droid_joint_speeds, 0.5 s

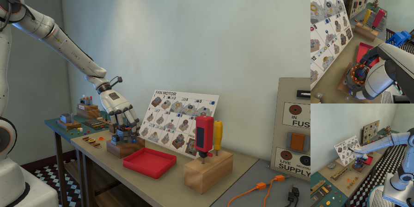R joints -12 7 116 -62 80 116, 549 -46 106, 23 -1 -97, -22 -97 -4, 91, tips 22 10 177, 34 122 178, 9 122 178, -14 58 92, -31 56 82. Torso joints 399. Base. Camera -56 -627 366, 81 56 -17, 57 -82 -1

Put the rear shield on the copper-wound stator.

[0.00, -0.14, -0.16, -0.04, 0.29, -0.30, 0.34, 0.000, 0.000, 0.000, 0.000, 0.000, 0.000, 0.000, 0.000, 0.000, 0.000, -0.002, 0.000, 0.000, -0.002, 0.006, 0.000, 0.000, 0.000, 0.000]
